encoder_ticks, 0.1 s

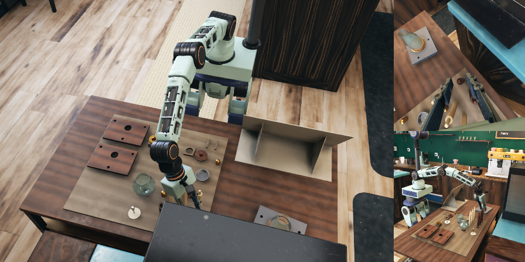R joints 9 69 17 44 8 59 -73, 760 68 966, 17 37 -91, 91 -41 0, 40. Torso joints 445. Base. Camera 1267 191 2060, -61 -14 -78, -24 97 1
2151,2831,2237,2553,2140,2723,1214,40,445,0,0,2048

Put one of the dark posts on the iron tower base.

2152,2851,2238,2557,2139,2698,1205,40,446,0,0,2048
